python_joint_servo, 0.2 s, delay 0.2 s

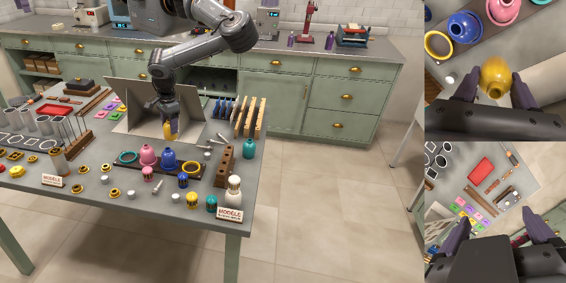R joints -12 136 12 102 -73 43 119, 425 -459 493, 0 0 -100, 0 -100 0, 94. L joints 75 80 -111 137 -66 -27 -43, 235 332 133, 0 0 -100, -9 -100 0, 54. Torso joints 760. Base. Camera 768 1131 751, -56 -58 -59, -72 69 0
right.servo_j([-0.217, 2.382, 0.207, 1.781, -1.267, 0.745, 2.081])
right.gripper.move(0.094)
left.servo_j([1.301, 1.391, -1.929, 2.392, -1.146, -0.478, -0.758])
left.gripper.move(0.054)
torso.move(0.760)
base.move(0.000, 0.000, 0.000)

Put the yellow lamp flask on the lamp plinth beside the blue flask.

right.servo_j([-0.216, 2.388, 0.208, 1.776, -1.270, 0.750, 2.077])
left.servo_j([1.344, 1.717, -1.915, 2.294, -1.099, -0.338, -0.710])
left.gripper.move(0.048)
torso.move(0.757)
